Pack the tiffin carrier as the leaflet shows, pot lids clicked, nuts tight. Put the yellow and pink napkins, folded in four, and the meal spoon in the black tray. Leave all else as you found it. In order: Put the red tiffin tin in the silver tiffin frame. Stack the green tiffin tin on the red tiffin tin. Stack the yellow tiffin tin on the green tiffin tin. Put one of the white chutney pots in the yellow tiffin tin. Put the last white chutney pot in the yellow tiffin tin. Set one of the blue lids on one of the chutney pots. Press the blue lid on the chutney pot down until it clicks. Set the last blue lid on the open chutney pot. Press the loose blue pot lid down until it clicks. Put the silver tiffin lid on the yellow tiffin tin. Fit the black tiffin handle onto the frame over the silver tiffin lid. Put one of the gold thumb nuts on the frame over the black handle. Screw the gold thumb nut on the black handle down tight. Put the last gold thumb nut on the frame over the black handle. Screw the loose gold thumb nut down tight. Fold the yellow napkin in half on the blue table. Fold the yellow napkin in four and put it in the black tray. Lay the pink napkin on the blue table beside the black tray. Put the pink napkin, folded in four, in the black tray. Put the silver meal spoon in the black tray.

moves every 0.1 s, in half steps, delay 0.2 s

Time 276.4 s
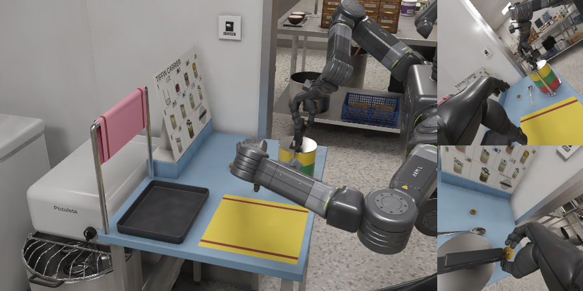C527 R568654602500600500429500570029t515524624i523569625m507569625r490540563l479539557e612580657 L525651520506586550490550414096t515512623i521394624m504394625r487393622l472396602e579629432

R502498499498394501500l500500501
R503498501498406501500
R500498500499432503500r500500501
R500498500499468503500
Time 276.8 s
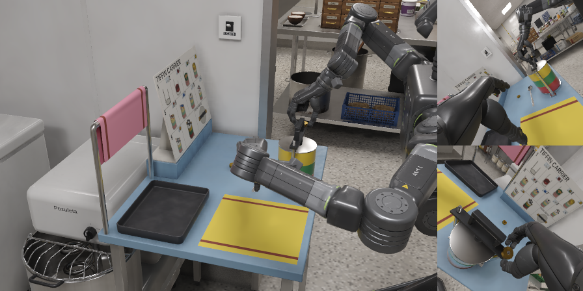C527 R568654601501600500400501499029t515524624i523569625m507569625r490540565l478539559e628589673 L525650521505586550490550414096t515512623i521394624m504394625r487393622l472396602e579628432

R500498500
hold
Rt500505500i500496500m499495500
R503498501500500500500
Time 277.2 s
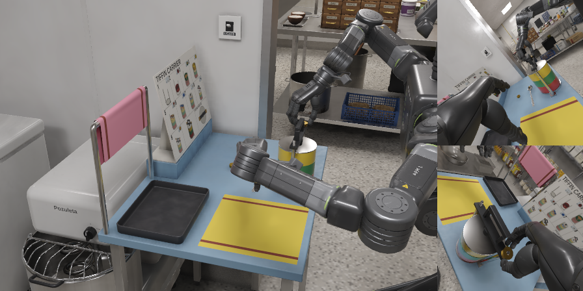C527 R568653601499600500403499477030t515524624i523569625m507569625r490540566l478539559e631591675 L525651520506586550490550414096t515512623i521394624m504394625r487393622l472396602e579628432

Rt500499500i500495500m500495500
R501498502t500498500i500495500m500495500
Ri500495500m500495500
Ri500495500m500500499
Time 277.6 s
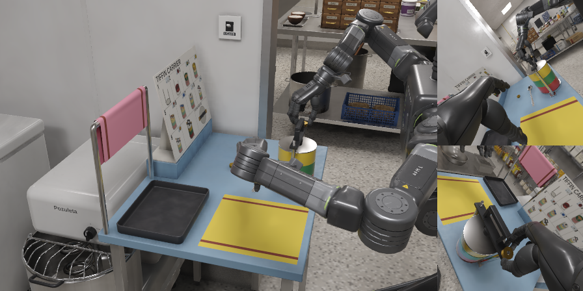C527 R568653601499600500403499477024t515525624i523564625m506564626r490540566l478539559e631591675 L525650521506586550490550414096t515512623i521394624m504394625r487393622l472396602e579628432

Rt500505499i500499499m500498499
Rt501512497i499497498m500495497r500501498l501501499
Rt501514497i499495498m500494498r500500497l501501497
Rt500512498
R503498501500514500500m500494498r500500497
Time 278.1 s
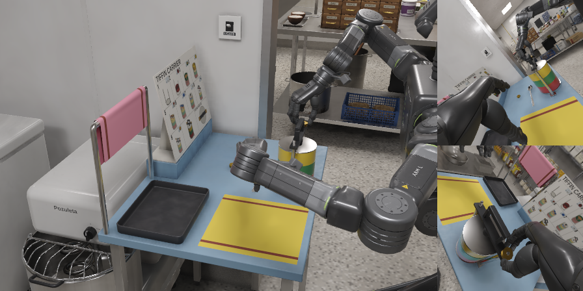C527 R568653601499600500403500477021t516526624i523562625m506562625r490540565l479539558e631592675 L525651520506586550490550414096t515512623i521394624m504394625r487393622l472396602e579628432

R503498501499540498500r500500497l500500498e475478480
R501500502499564498500i499494498l500500498
R501500504500584500500t501510497m499493497r500500497l500501498
R503498503501592502500t502511497l500501498e428454432
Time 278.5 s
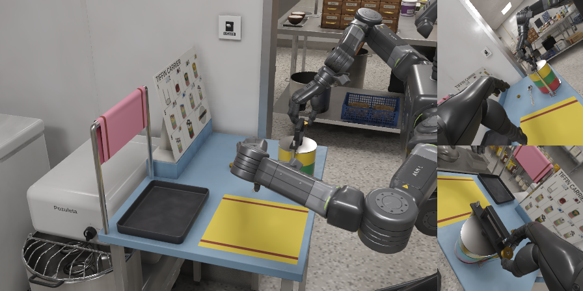C527 R568653601500600500400500495020t515527624i524561625m507562625r490540561l479540555e626588671 L525651521506587550490550414096t515512623i521394624m504394625r487393622l472396602e579629432

R503498503500594500500t502513496i499494498m499492497r500501497l500501498
R503498503500594500500t501510497i499495498m500493497l500501498
R503498503500596500500r500501498l500501498
R503498503500588500500t501510498r500501498e448486435
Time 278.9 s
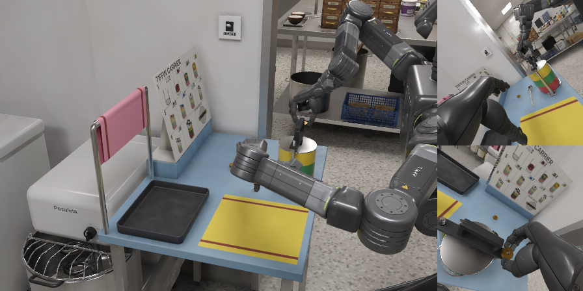C527 R568653601500600500418500557020t515527624i524561625m506562625r490541558l478541553e611580657 L525651520506586550490550414096t515512623i521394624m504394625r487393622l472396602e579629432

R505498502500574500500i499495499
R505498502500550500500
R503498501500522500500r499502499
R503498501
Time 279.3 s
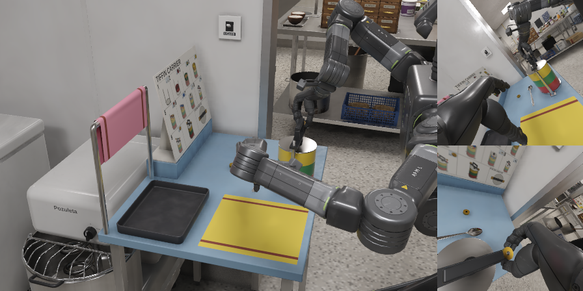C527 R568654602500600500463500593020t515527624i524561625m507562625r490542556l478542551e603579647 L525651520506586550490550414096t515512623i521394624m504394625r487393622l472396602e579628432

R503498501500500500500
hold
Rt501509498i499496499m499495498
Rt500503499i500499499m500498499
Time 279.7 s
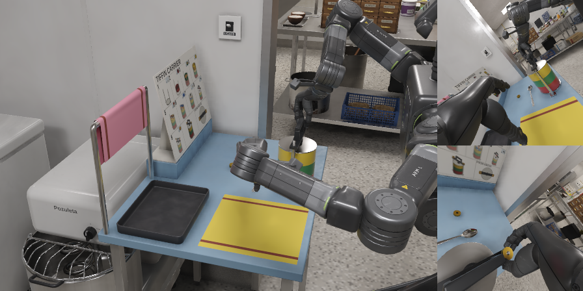C527 R568654602500600500468500595020t515526624i524561625m507562625r489543556l478542551e603579646 L525651521506586550490550414096t515512623i521394624m504394625r487393622l472396602e579628432

Rt500499500i500501500m500501500
Rt500498500i500501500
Rt500498500i500502500m500502500
Rt500498500i500502500m500502500
Rt500497500i500503500m500503500
Rt500499500i500505500m500504500r500499502l500499501
R503498503500494500500t500501500r500498504l501498503
R503498503500460500500t500502500r501496505l501498506
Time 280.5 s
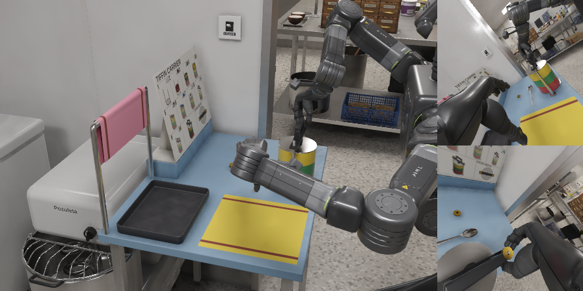C527 R568653602500600500468500595028t515523624i524565625m507566625r489543556l478542551e603579646 L525651520506586550490550414096t515512623i521394624m504394625r487393622l472396602e579629432

R503498501500424500500r500499506l501498504
R503498501498400501500r500500504l500500502e557510568
R503498501498390501500r500501503l500500502
R502498499500386500500r500500502l500500503
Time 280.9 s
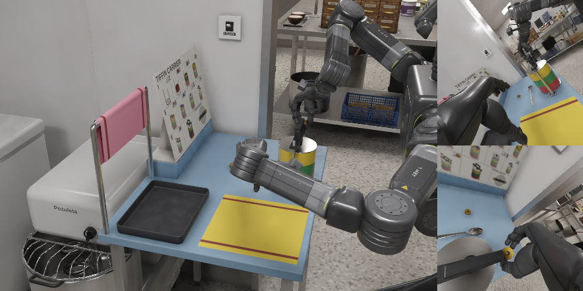C527 R568654602501600500436500577029t515524624i524569625m507568625r490540562l479539556e610580655 L525651520506586550490550414096t515512623i521394624m504394625r487393622l472396602e579628432

R502500499501386502500r500500502l500500502e589546583
R502498499499396503500l501500502
R500496500498416501500r500500501
R500496500498450501500
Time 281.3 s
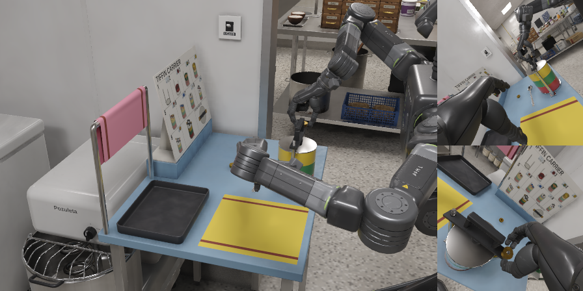C527 R568654601500600501400500507029t515524624i524569625m507568625r490541565l478539559e627588672 L525651521506586550490550414096t515512623i521394624m504394625r487393622l472396602e579629432

hold
hold
Rt500503500i500498500m500498500
Rt500505500i500496500m500495500
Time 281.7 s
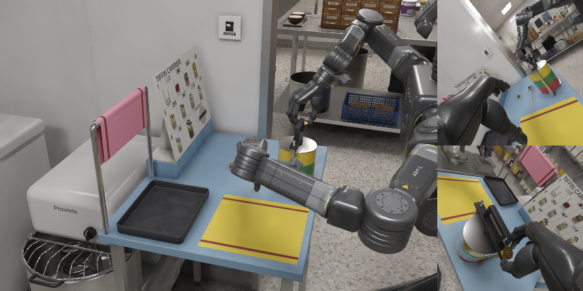C527 R568653601500600500403500476029t515524624i524569625m507568625r490541566l479539560e631592675 L525650521506586550490550414096t515512623i521394624m504394625r487393622l472396602e579629432

Ri500496500
Rt500499500i500496500m500495500
Ri500496500m499500500
Ri500496500
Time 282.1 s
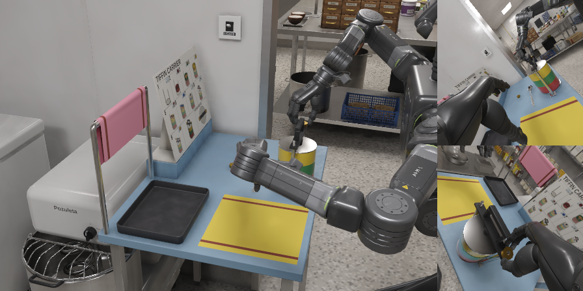C527 R568653601500600500403500477023t515527625i524565625m507565625r490541566l479539560e631592675 L525650521506586550490550414096t515512623i521394624m504394625r487393622l472396602e579629432

Ri500495500
Rt500503500i500499500m500499500
Rt500508499i499498499m500496499r500500499l500500499
Rt500509498i499497498r500500497l500500497
R501500502500504500500t500509498i499495499m500495499
R501500502500526500500t501510498i499494499r500500497l501500497
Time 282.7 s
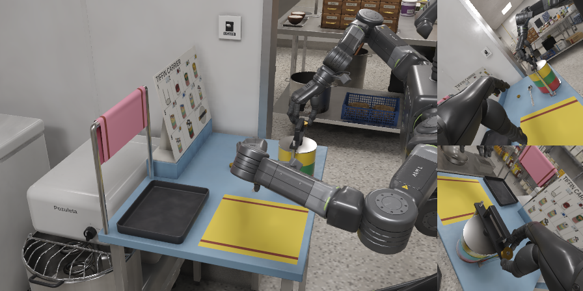C527 R568653601500600500403500477021t515527625i524562625m506563625r490541565l479539559e631592675 L525651520506586550490550414096t515512623i521394624m504394625r487393622l472396602e579629432

R501498504500552500500t501511497i499494498m500494498r500500497l501501498
R501500504500576500500t501513497i499493498m500493498l501501498e444464456
R501500504500588500500t501512497m500493497r500500497l500500498
R501498504500594500500i499494498l500500498e425454426
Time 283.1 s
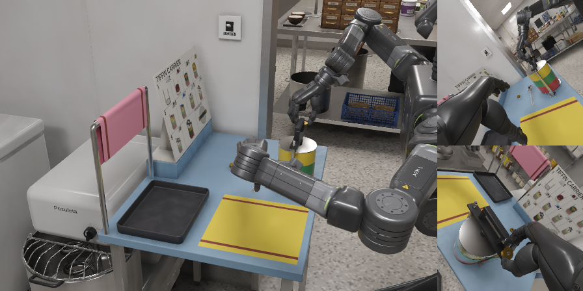C527 R568653601500600500400500502020t515528624i524561625m506563625r490541561l479540555e625588670 L525650520506586550490550414096t515512623i521394624m504394625r487393622l472396602e579629432

R503500503500596500500r500501497l500500498
R503498503500596500500
R503498503500594500500r500501498l500501498
R503498503500580500500e457486440
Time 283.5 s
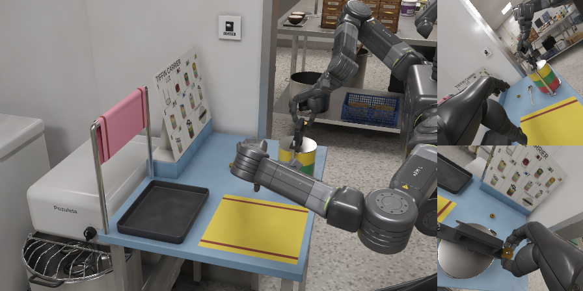C527 R568654602500600500423500564019t515527624i524561625m506563625r490541558l479540553e610580655 L525651520506586550490550414096t515512623i521394624m504394625r487393622l472396602e579628432

R505498502502562499500e474478450
R505498502500536500500r499501499l500501499
hold
Rt501514496i498493498
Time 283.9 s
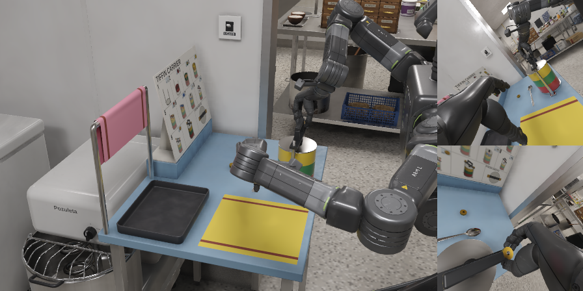C527 R568653602500600500466500594019t515527624i524561625m506563625r490542557l478541551e603577645 L525651520506586550490550414096t515512623i521394624m504394625r487393622l472396602e579629432

Rt501516496m500492497r500501499
Rt501517495i498492498
Rt500509498i499496499m500496498
Rt500499500i501500500m499500500r500499500
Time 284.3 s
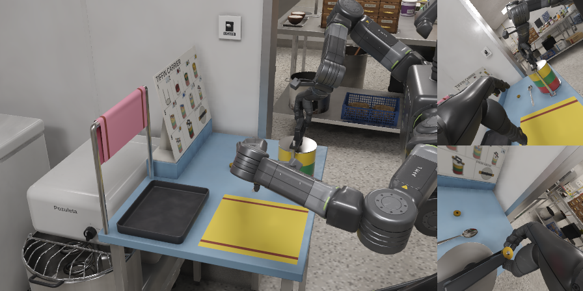C527 R568653602500600500468500595019t516528624i524561625m507563625r490543556l478542551e603577645 L525651520506586550490550414096t515512623i521394624m504394625r487393622l472396602e579628432

Ri500501500m500501500
Rt500498500i500502500m500502500
Rt500498500i500502500m500502500
Rt500497500i500503500m500503500
Rt500497500
Rt500499500i500504500m500503500r500500502l500499501
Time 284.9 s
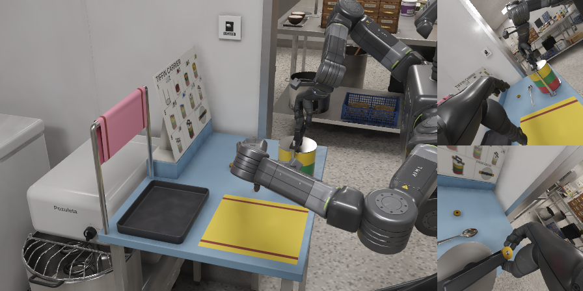C527 R568653602500600500468500595027t516524624i524565626m506566625r490542556l478542551e603577646 L525651520506586550490550414096t515512623i521394624m504394625r487393622l472396602e579629432

Rt500501500l500499503
Rt499502500r500499506
R501498502500480500500i499501500r500499504l501499506
R501498502500442500500l501500504
R501498502500408500500r500498503l500500503e547506559
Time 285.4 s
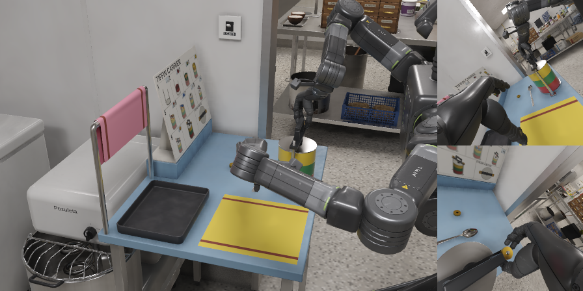C527 R568654602500600500467500594029t515524624i524568626m506569625r490541560l478541553e604577646 L525651520506586550490550414096t515512623i521394624m504394625r487393622l472396602e579629432

R503498501500392500500r500499503l500500502
R503498501498386501500r500500502
R502500499498384501500r500500502e588546590
R502498499499392503500r500500502
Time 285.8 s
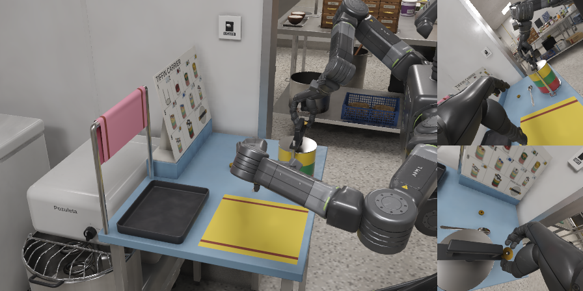C527 R568653602501600500416501555029t515524625i523569626m506569625r490540564l478540558e616581662 L525650521506586550490550414096t515512623i521394624m504394625r487393622l472396602e579628432

R502498499499406503500r500500502
R500498500499430503500l501499501
R500498500498466501500
hold
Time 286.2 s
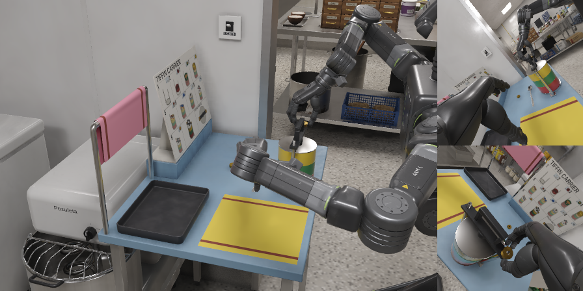C527 R568654601500600500401500485029t515525625i523569626m506569625r490540566l478540559e631590674 L525650521506586550490550414096t515512623i521394624m504394625r487393622l472396602e579629432

R502498499500500500500
Rt500506500i500494500m500495500
hold
Rt500502500i500494500m500495500
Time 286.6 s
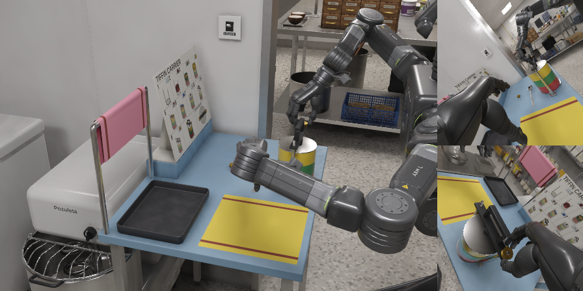C527 R568653601500600500403500477029t515525624i523569626m506569625r490540566l479539559e631591675 L525651520506586550490550414096t515512623i521394624m504394625r487393622l472396602e579629432

Rt500499500i500494500m500495500
Rt501506499i500497499m500497499
Rt501514497i499495498m500495498r500501498l500500498
Rt502521494i499493497m499494496r500500497
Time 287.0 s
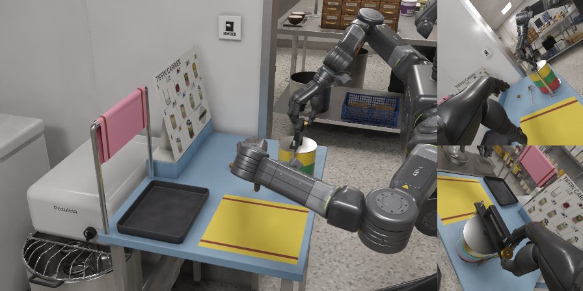C527 R568653601500600500403500477022t515526625i524562626m506564626r490540566l479539559e631591675 L525651520506586550490550414096t515512623i521394624m504394625r487393622l472396602e579629432

Rm499493497r500500497l501500497
R501498502500514500500t502520494i499491497m500491496r500500497e493488492
R499498503500540500500m500491497r500500497l501501498
R501498502500566500500t502518494r500500497l500500498
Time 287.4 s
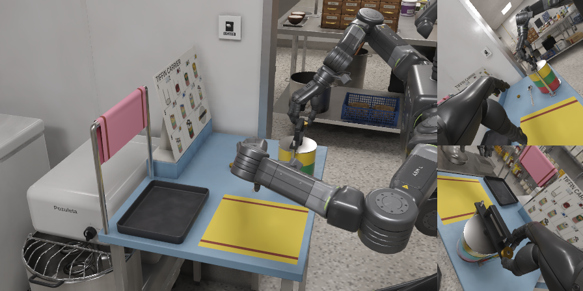C527 R568654601500600500403500478019t515529624i524562625m506564625r490540563l479539557e631590674 L525650521506586550490550414096t515512623i521394624m504394625r487393622l472396602e579629432

R501498502500582500500r500500497l500500498e438460447
R501498502500592500500
R501498504500596500500r500501497l500501498
R501498504500596500500e429466421
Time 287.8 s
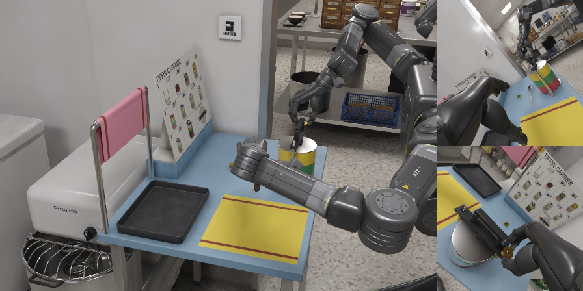C527 R568654601500600500403500526019t515529624i525562625m506563625r490540560l479539554e619583664 L525651520506587550490550414096t515512623i521394624m504394625r487393622l472396602e579629432

R501498504500596500500
R501498504500588500500r499501498l500501498
R503498503500572500500
R503498503500550500500
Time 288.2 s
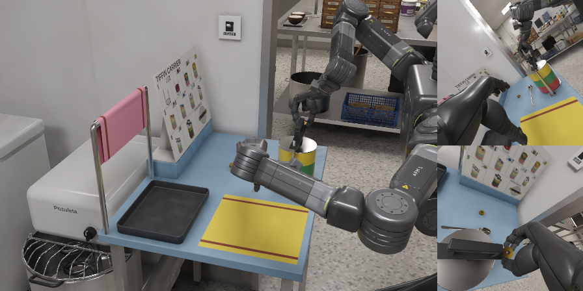C527 R568654601500600500442500581019t515529624i525562625m506563625r490541558l479540553e606578650 L525650520506586550490550414096t515512623i521394624m504394625r487393622l472396602e579628432

R501498504500524500500r500502499
hold
hold
hold
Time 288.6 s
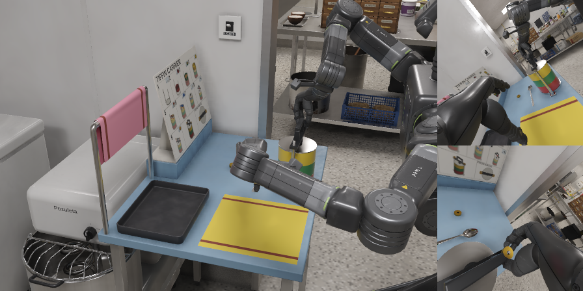C527 R568654602500600500469500595019t514528624i525562625m506563625r490542556l478541551e603578646 L525651520506586550490550414096t515512623i521394624m504394625r487393622l472396602e579628432

Rt502514496i498493498m500494498
Rt501505499i499498499m500498499
Rt500499500i500501500m500501500
R503498503t500499500i500501500
Rt500499500i500502500m500502500
Rt500499500i500503500m500503500
R503498501t500497500i500504500m500504500
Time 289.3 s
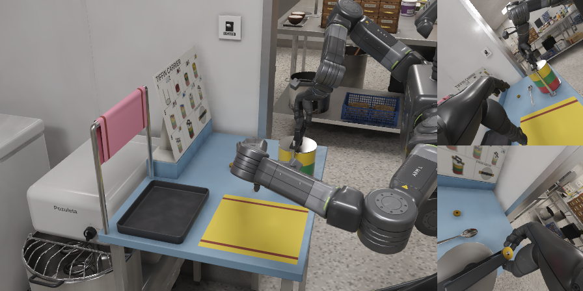C527 R568654602500600500468500595023t515526625i525563625m506564625r490543556l478541551e603578646 L525651521506586550490550414096t515512623i521394624m504394625r487393622l472396602e579628432

hold
Rm500502500
Rt500501500i500502500r500499502l501498502
R503498501500498500500r500498506l500498505
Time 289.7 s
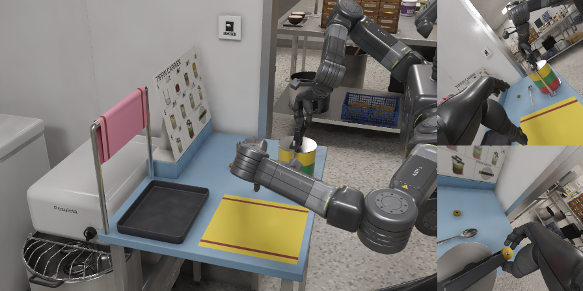C527 R568654602500600500468500595030t514523625i525567625m506568625r490543556l478541551e603578646 L525651521506586550490550414096t515512623i521394624m504394625r487393622l472396602e579628432

R503500501500492500500i499501500r500498505l500499504
R503500501500480500500r500497504l500500503
R503500501500458500500r500498503l501500504e520498522
R501498502500434500500r500499503
R501498502500410500500l501499502
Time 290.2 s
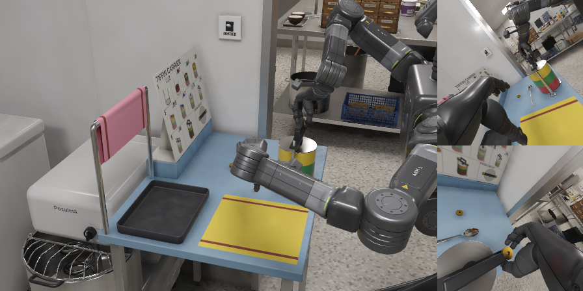C527 R568654602500600500459500591029t515524625i524569625m506568625r490540562l478540556e605578648 L525651520506586550490550414096t515512623i521394624m504394625r487393622l472396602e579628432

R503498501498394501500l500500502e571522581
R503498501498386501500t501501500r500501501l500500501
R502498499499386503500r500501501
R502500499501398502500r500501501
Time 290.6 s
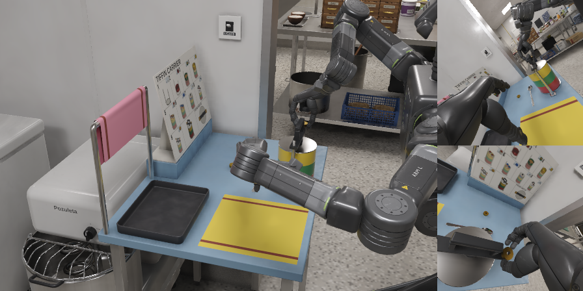C527 R568654602501600500411501546029t515524625i524569625m506568625r490539564l479539559e619582664 L525650520506586550490550414096t515512623i521394624m504394625r487393622l472396602e579628432

R502498499501416502500e562536546
R500498500498448501500r500500501
hold
hold
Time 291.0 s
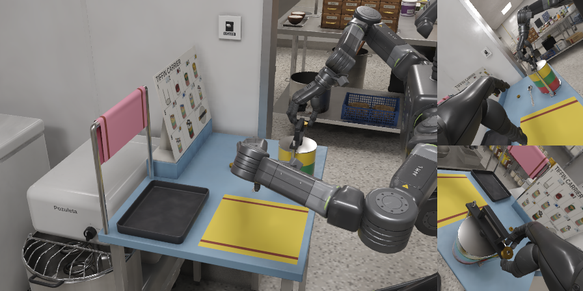C527 R568654601500600501402500480029t515525625i524569625m506568625r490540565l479539559e631590674 L525650521506586550490550414096t515512623i521394624m504394625r487393622l472396602e579629432

Rt500504500i500497500m500497500
Rt500506500i500495500m500495500
Rt500501500i500495500
Ri500495500m500495500
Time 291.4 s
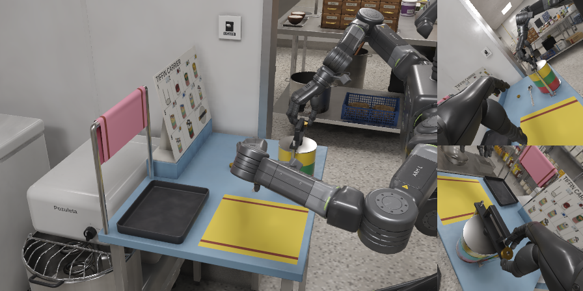C527 R568654601500600500403500477025t515526625i524566625m506566625r490540566l479539559e631591675 L525651520506586550490550414096t515512623i521394624m504394625r487393622l472396602e579629432

Ri500495500m500495500
Ri500500499m500497500
Rt500510498i499498499m500498499r500500499
Rt501517496i499495498m500496497r500500497l500500498
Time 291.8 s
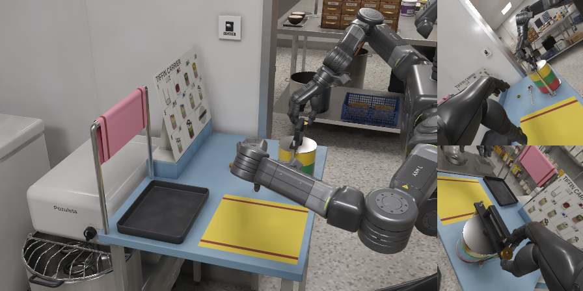C527 R567654601500600500403500477022t515525625i524562626m506562626r490540566l479539559e631591675 L525651520506586550490550414096t515512623i521394624m504394625r487393622l472396602e579629432

R503498501500504500500t501518495i499493498m500495497l501500497
R503498501500526500500t501514497i499494499r500500497
R501498502500552500500r500500497l501501497
R501498502500576500500t502513497i499493498r500500497e443464454
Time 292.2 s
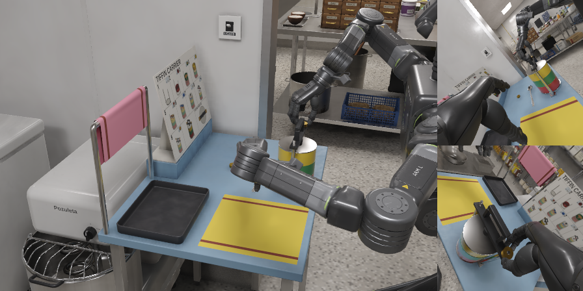C527 R568654601500600500401500484020t514528624i524563625m506563625r490540563l479539557e630590674 L525650521506587550490550414096t515512623i521394624m504394625r487393622l472396602e579629432

R501498502500590500500r500500497l500500498
R501498502500594500500t503515496m500494498r500500497l500500498e425454425
R501498504500596500500t503516495i498492497m500493497l500500498
R501498504502596499500t504518495m500492497r500501498l500501498
